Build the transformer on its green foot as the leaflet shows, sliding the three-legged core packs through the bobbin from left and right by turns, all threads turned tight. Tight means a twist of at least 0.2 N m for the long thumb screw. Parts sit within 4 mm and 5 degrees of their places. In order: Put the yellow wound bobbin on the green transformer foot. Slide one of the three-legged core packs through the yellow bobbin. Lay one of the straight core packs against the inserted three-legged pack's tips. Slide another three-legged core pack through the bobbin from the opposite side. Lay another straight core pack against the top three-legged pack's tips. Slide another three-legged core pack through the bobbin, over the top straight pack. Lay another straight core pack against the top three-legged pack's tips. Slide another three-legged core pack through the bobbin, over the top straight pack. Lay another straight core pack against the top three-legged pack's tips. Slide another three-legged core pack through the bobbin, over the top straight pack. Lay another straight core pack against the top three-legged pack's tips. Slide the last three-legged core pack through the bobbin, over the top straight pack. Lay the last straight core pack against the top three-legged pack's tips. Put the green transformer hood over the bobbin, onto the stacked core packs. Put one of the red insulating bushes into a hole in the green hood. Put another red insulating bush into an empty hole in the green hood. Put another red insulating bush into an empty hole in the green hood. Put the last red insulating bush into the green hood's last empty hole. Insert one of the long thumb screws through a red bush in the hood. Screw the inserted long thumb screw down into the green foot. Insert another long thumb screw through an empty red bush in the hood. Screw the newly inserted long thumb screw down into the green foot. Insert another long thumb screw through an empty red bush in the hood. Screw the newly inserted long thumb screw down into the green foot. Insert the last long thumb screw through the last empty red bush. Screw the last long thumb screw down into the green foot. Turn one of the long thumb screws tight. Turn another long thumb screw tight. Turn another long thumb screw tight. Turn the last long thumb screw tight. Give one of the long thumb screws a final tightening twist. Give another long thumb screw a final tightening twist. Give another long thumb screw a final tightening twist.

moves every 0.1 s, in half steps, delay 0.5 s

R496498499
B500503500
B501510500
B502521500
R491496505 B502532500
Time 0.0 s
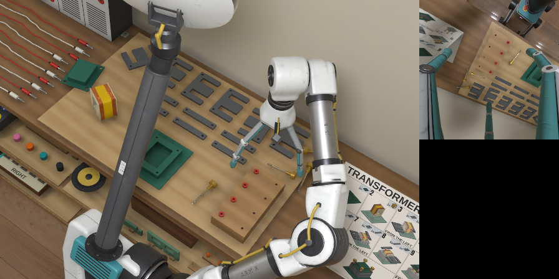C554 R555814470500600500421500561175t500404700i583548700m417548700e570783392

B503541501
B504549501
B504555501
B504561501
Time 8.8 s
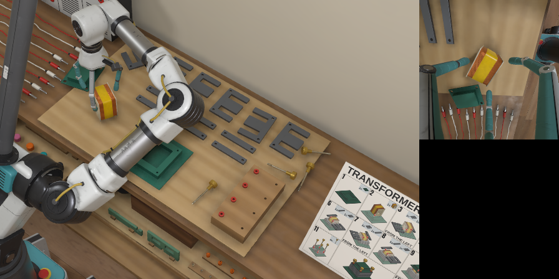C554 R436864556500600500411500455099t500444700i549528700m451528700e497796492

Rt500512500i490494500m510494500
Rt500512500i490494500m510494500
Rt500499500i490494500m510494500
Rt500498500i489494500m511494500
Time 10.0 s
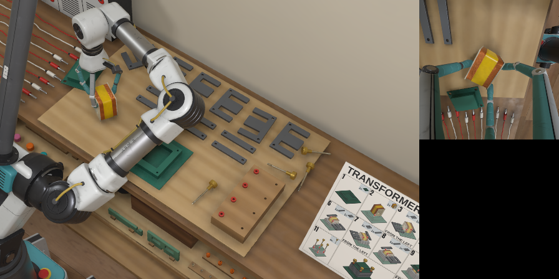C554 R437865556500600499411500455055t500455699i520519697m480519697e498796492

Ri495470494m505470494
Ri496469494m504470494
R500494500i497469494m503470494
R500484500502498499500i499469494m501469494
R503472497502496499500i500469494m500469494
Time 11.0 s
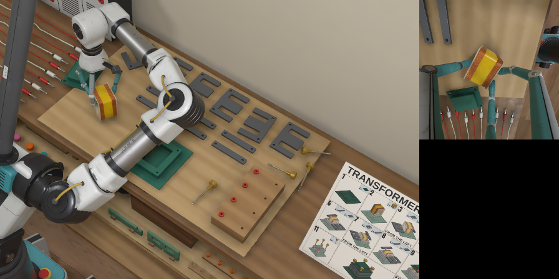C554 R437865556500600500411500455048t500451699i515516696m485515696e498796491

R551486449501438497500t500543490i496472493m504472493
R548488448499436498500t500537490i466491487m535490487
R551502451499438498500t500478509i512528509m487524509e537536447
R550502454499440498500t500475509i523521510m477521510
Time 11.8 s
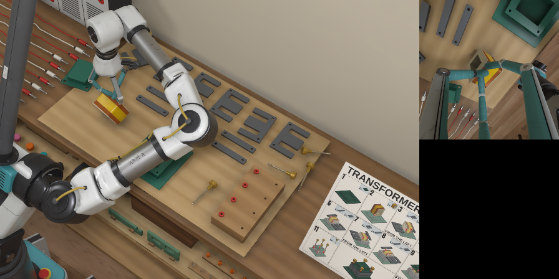C554 R451856543501600500450501414004t500498688i508491690m492491690e509803477

hold
hold
R496488501t500496500i504503500m496502500
R495478504500504500500t500490500i509505500m491505500
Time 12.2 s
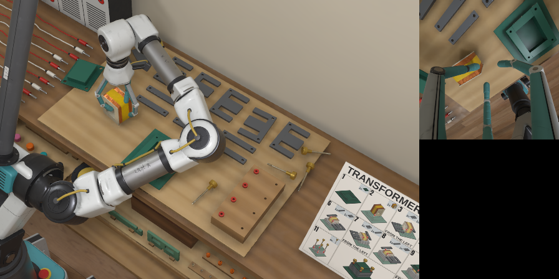C554 R456857537501600501471501404052t500468699i529514699m471514699e512806472

R488468515500516500500t500485500i513508500m487507500
R480468528500530500500t500484500i514508500m485508500
R469476546500546500500t500486500i512507500m487507500
R462486557500558500500t500492500
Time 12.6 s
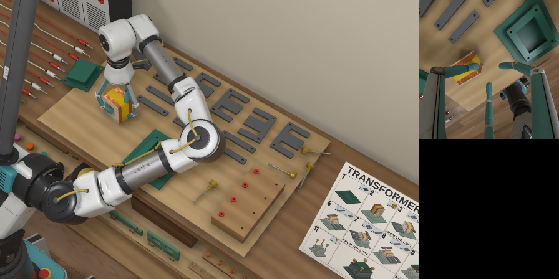C554 R456857537500600500471500404052t500467699i528516699m472516699e512806472

R460496558500560500500
R466504549500552500500
R477512533502534499500
R487518517502518499500e495500510
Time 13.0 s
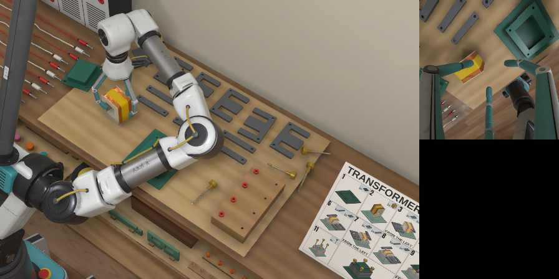C554 R455852540500600500461500408088t500449699i543525699m456525699e509802476

R495514504
R496508499
hold
R497498499500500500500
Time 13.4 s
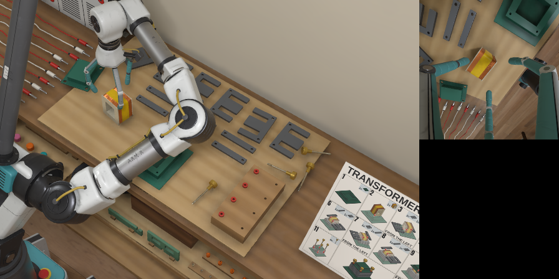C554 R449852550500600499433499426099t500444699i548528699m451528699e503798484

hold
R498500501
R496508501
R496518501
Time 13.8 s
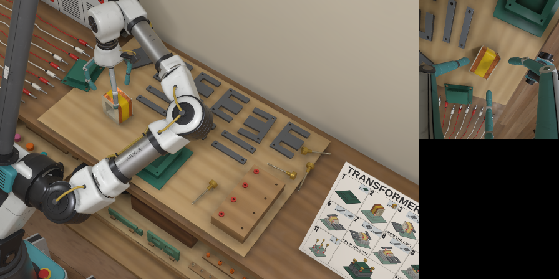C554 R448854551500600500429500429099t500444699i548528699m451528699e503798484

R496536501
R496546501
R496546501
R496536501
R496520501
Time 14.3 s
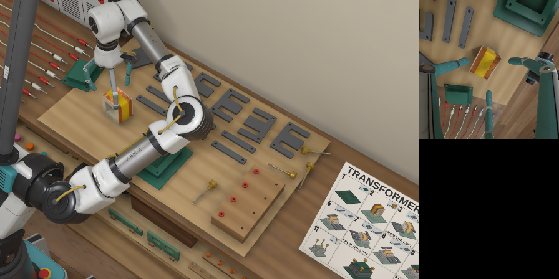C554 R448856551500600500429500430099t500444699i548528699m451528699e504799484

hold
hold
R497498499t500503500i497499500m503499500
Rt500508500i492496500m508496500
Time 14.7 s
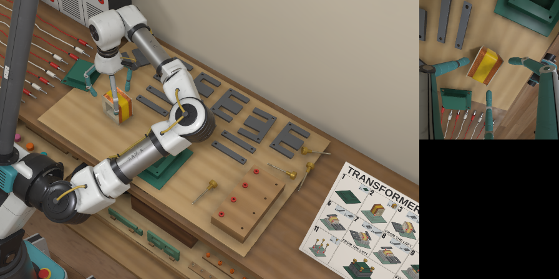C554 R448864552500600500429500429099t500444699i548528699m451528699e505802485

Rt500512500i489494500m511494500
Rt500512500i490494500m511494500
Rt500501500i490494500m510494500
Rt500499500i490494500m510494500
Rt500514498i486491498m513491498
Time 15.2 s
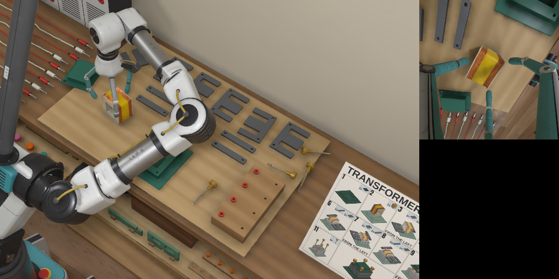C554 R448865552500600500429500429096t500446699i547527699m453527699e505803485

Rt500531494i474483492m526483492
Rt500543489i465475485m536476485
Rt500542489i473474487m528474487
Rt500540490i486472491m514473492
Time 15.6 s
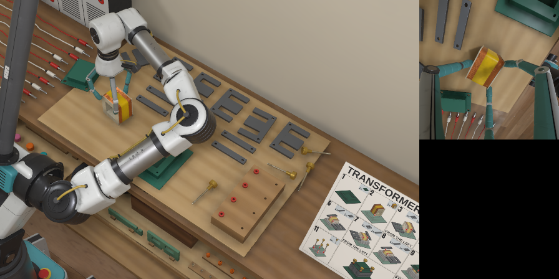C554 R448865552500600500429500429072t500452700i534521700m466521699e505803485

Rt500538491i493471493m506471494
Ri494470493m505471494
Ri495470494m504470494
R498494501i496470494m502470494
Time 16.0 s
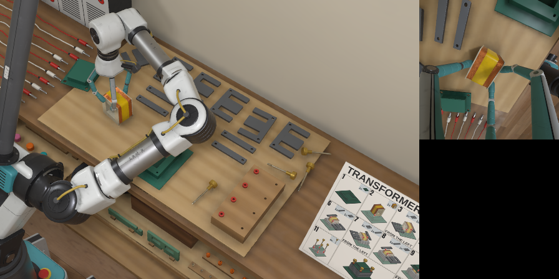C554 R448865552500600500429500429048t500455699i513519695m487519695e505803485

R500484500i498470494m501470494
R501472497500498500500i500469494m500470494
R508456487500486500500i501470495m499470495
R517446475500474500500i503470494m497471495
R528444463502458499500
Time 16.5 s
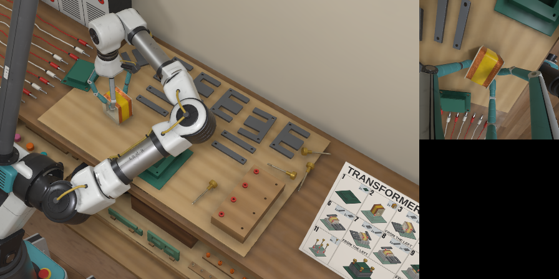C554 R448865552500600500429500429047t500453699i513517696m487517695e505803485

R536454456502448499500e524510452
R540466451501444497500e525514449
R542474448501442497500e528520446
R542480448499440498500e527524449
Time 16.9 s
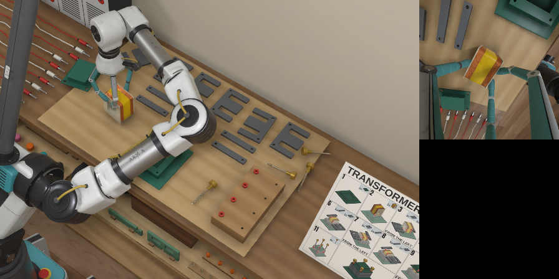C554 R449860550499600499434499425047t500451699i514515696m486515696e506802483

R542482448500440500500
R542486448500440500500
R542488450502442499500e521522438
R540488449501442497500e518514433
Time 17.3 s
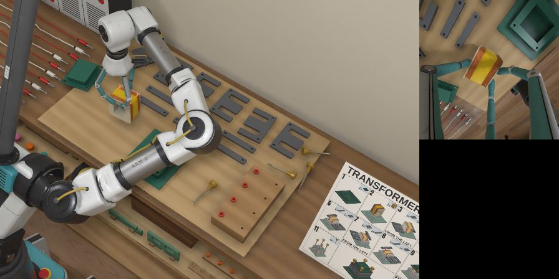C554 R457855542500600500461500408047t500451699i514515696m486515696e510804474

R540488449501442497500
R540492451500440500500
R543492452500440500500e516530442
R542490448502440499500e514528434
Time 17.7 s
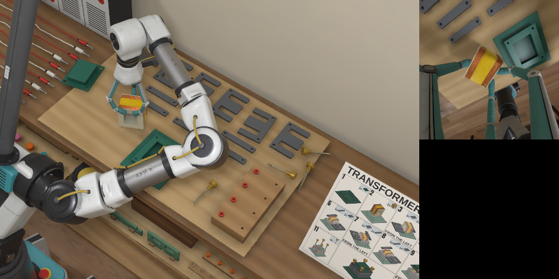C554 R465854533499600500496500400047t500451699i514515696m486515696e515809465

R539490447502442499500e507516426
R542492448502442499500e506520429
R542492450500442500500e506524435
R539490451502442499500t500543490i503471495e506530441
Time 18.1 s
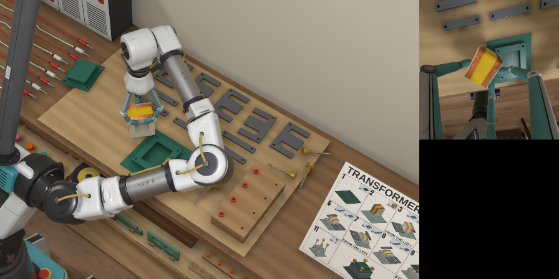C554 R473854525499600499532500405047t500451699i514515696m486515696e517812455

R535494454500446500500e506532448
R525502468500462500500
R513506481500478500500
R501504491
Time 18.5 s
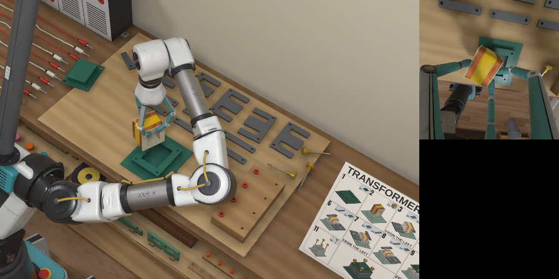C554 R480854516500600500562500422047t500451699i514515696m486515696e518815443

hold
hold
hold
R496490501501500502500
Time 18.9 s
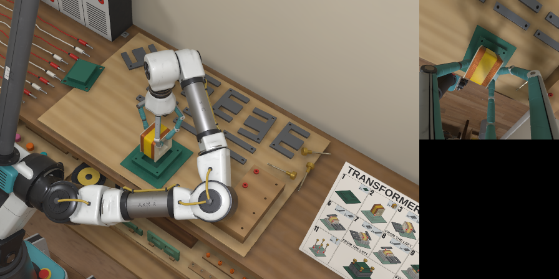C554 R486855509500600500580500440047t500451699i514515696m486515696e519819436

hold
R497492499503500501500
R497496497
R496500495504500499500
R497502497
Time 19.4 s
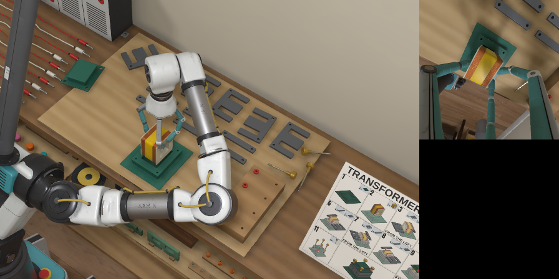C554 R486856509500600499581500441047t500451699i514515696m486515696e519820436

R495502497
R495502497
R496504499
R496504499
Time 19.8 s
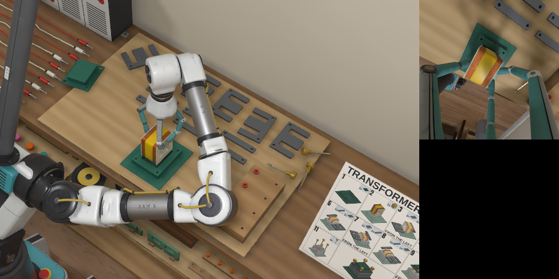C554 R486857509500600500581500441047t500451699i514515696m486515696e519821435

R496504499m496471496
R496504499
R497504499
R497506499
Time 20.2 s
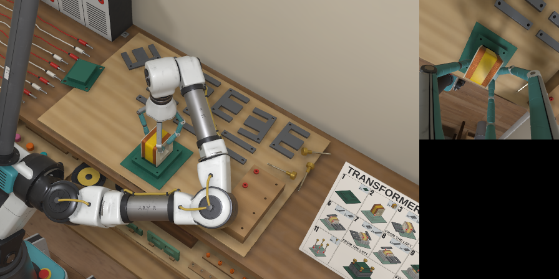C554 R486859509500600501581500441047t500451699i514515696m486515696e519822434

R496504499
R496502499
R496498501
R496498499
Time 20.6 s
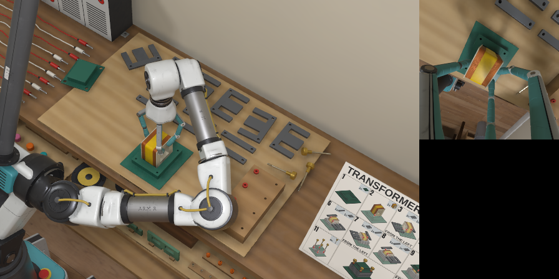C554 R486862509500600501581500441047t500451699i514515696m486515696e519823434

hold
R497490499
R497490499
hold
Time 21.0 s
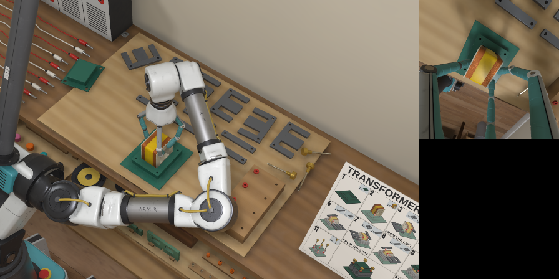C554 R486863509500600501581500441047t500451699i514515696m486515696e520824433

hold
hold
hold
R496498499t500522496i500488498m499488498
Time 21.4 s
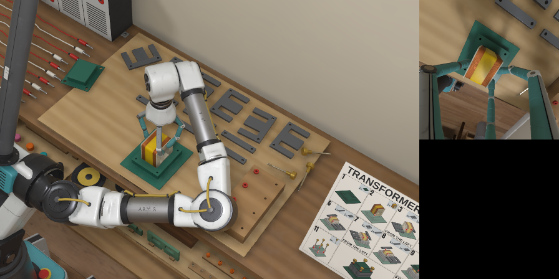C554 R486863509500600500581500441047t500451698i514515696m486515696e520824433

Rt500499500i500499500m501500500
Ri501501500m499501500
Rt500499500i502501500m497501500
Rt500499500i503500500
Rt500498500i503500500m497500500
Rt500492500i516505502m484505502
Rt500488501i532512503m468511503
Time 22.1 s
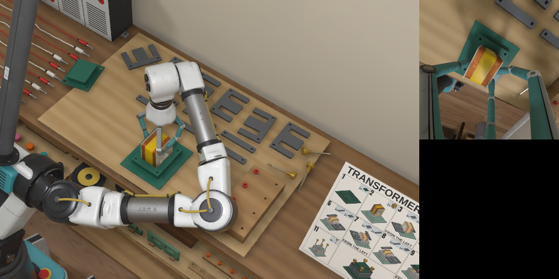C554 R486863509500600501581500441049t500448698i514516696m487516696e520824433

Rt500491501
Rt500497501i515506501m485506501
Rt500502500i503500500
Rt500504500
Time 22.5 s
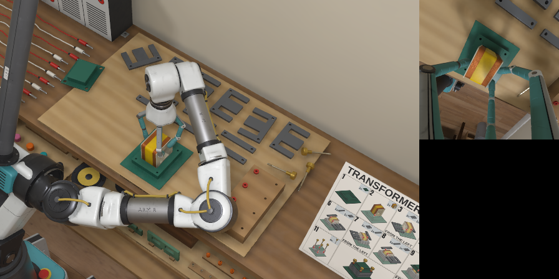C554 R486863509500600501581501441055t500446699i517517696m483517696e520824433

Rt500505500
Rt500504500m500499500
Rt500504500
Rt500504500
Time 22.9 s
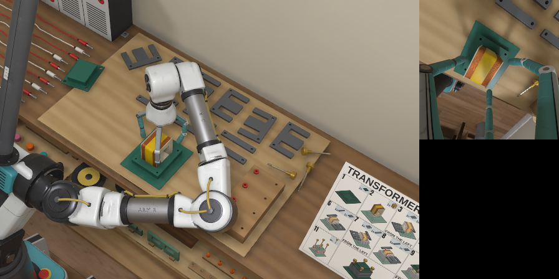C554 R486863509500600501581501441103t500436700i547528700m453528699e520824433

Rt500504500
Rt500502500
hold
hold
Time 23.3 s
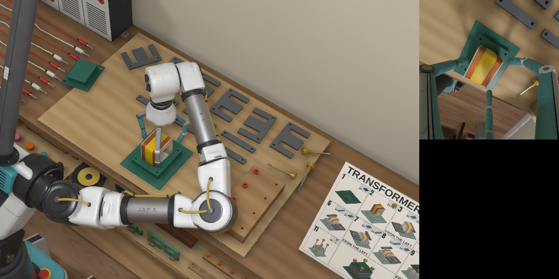C554 R486863509500600501581501441099t500441700i547527700m453527699e520824433

R497484499
R497470503499498498500t500503500i498499500m503499500
R494454519499496498500t500508500i493496500m508496500
R489448542499494498500t500512500i490494500m511494500
R483460575500488500500t500512500i490494500m510494500
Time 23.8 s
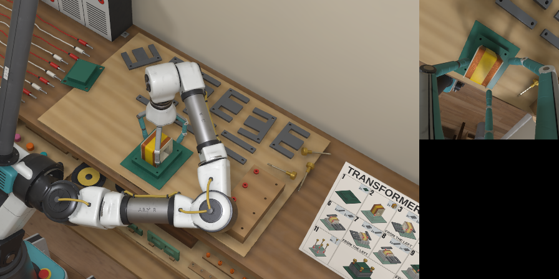C554 R486863509500600501581501441096t500445700i547527700m453527699e520824433

R478478604500484500500t500512500i490494500m510494500
R475492622500482500500t500505499i494497499m506496499
R475498628500482500500t500516496i480488495m520488495
R475498626502480499500t500502500i497499500m502499500e476454599
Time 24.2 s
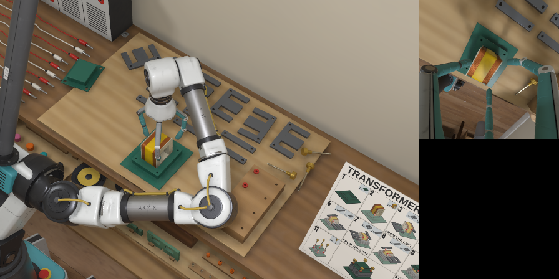C554 R486857511500600501582500443080t500454700i541524700m460523699e519821438

R473498627502480499500t500510499i489494498m511494498
R475496627501480497500t500494502i508505503m492505503
R475498628501480497500e459462598
R478502630502480499500m492505502e455468599
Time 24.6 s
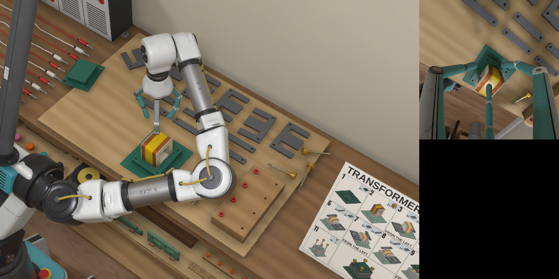C554 R482855531500600500587500451051t500467698i528516698m473515698e518816457

R475498627504480499500i502501500
R474504625504480499500
R475516626502480499500
R477526626502482499500
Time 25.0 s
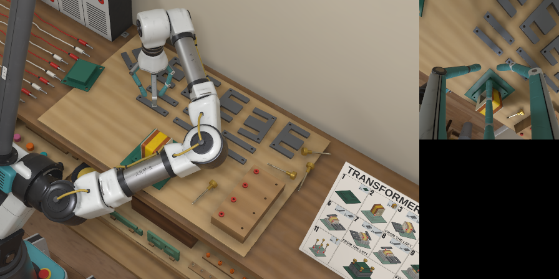C554 R478855553500600499593500462051t500468699i528516699m473516699e512808476

R475532622502482499500
R476542618501482497500
R477550615501482497500
R479554606501484497500
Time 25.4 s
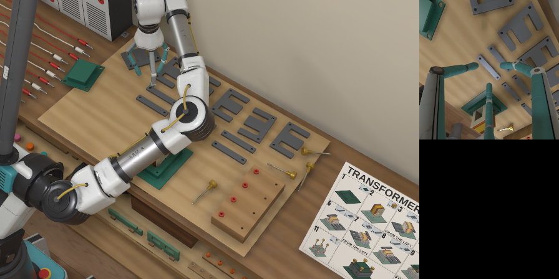C554 R475856575500600500597500474055t500466699i529517700m471517700e502806494

R480552593502486499500
R485546564502490499500
R492538534
R497522511
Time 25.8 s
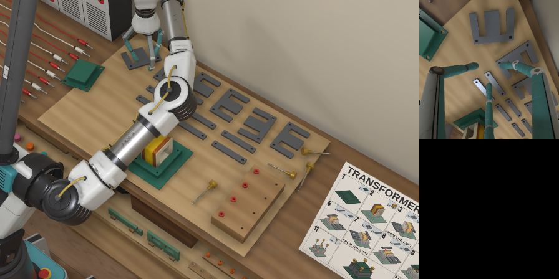C554 R471863597500600499599500485055t500466699i530517699m471517700e491810512

hold
hold
hold
R497510497
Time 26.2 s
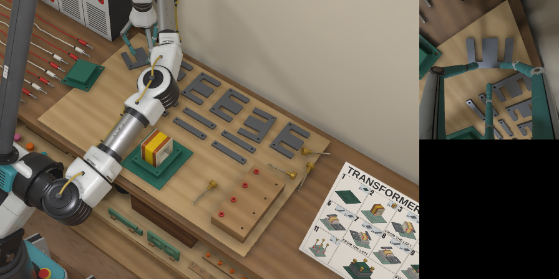C554 R469872610500600499600500491055t500466699i530517699m471517700e482816523

R497522497
R497534497
R497534499
R496524499
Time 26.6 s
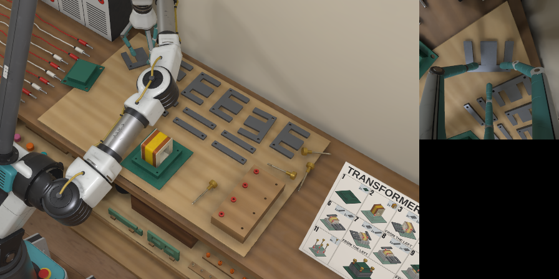C554 R469874610501600500600499491055t500466699i530517699m471517700e482816523

R497510499
hold
hold
hold
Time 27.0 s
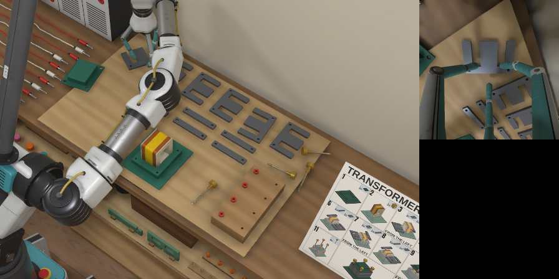C554 R469879610500600500600500491055t500466699i530517699m471517700e484819522

hold
R497500499
R496502499
R496506499503498501500
R497506499
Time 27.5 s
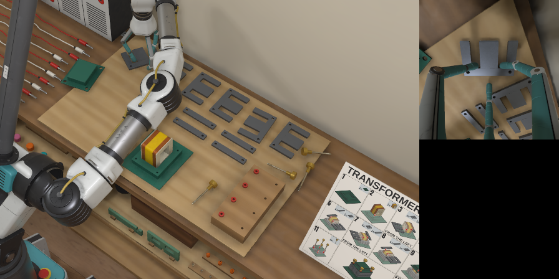C554 R469880610500600500600500491055t500466699i530517699m471517700e484819522

R497506499
R497506499500500500500
R498508501
R497498499
Rm499500501
hold
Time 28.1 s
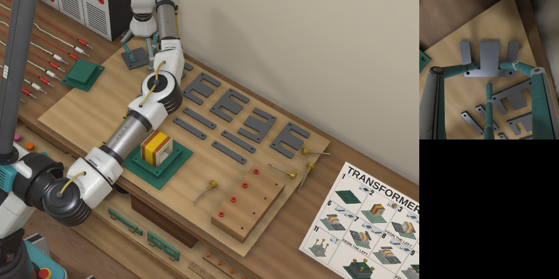C554 R469881610500600501600500492055t500466699i530517699m471517699e485820522

hold
hold
hold
R500504500m498500500
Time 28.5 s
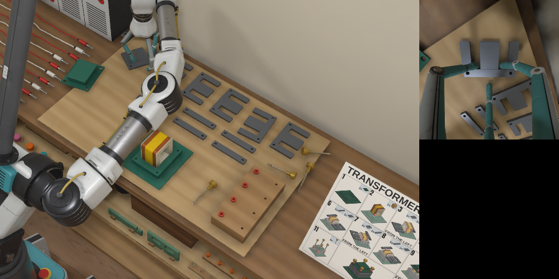C554 R469881610500600500600500492055t500466699i529517699m471517699e485820522

R500508500500502500500t500502500i498499500m501498500
R500510500t500508500i493496500m507495500
Rt500512500i490495500m510494500
Rt500501500i490495500
Rt500497500i500501500m510495500
Rt500501500i499499500
Rt500524493i475486491m520488492
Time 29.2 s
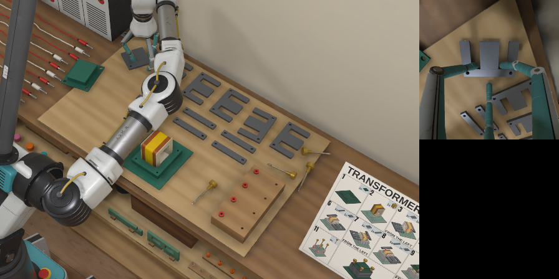C554 R469882610500600501600500492053t500467699i529516699m471517699e485820522

Rt500544483i451472476m541476477
Rt500555473i437462459m555468459
R499506498i438461460m554468461
Rt500551475m553468462
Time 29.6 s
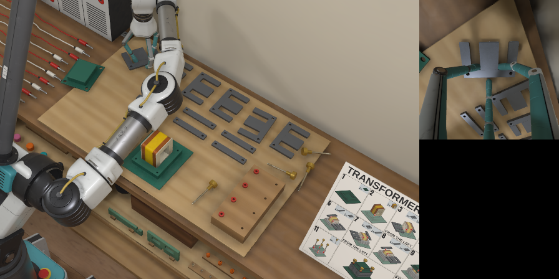C554 R469882610500600501600500491040t500470699i525514699m482510699e485820522

Ri439461461
hold
hold
R497494491
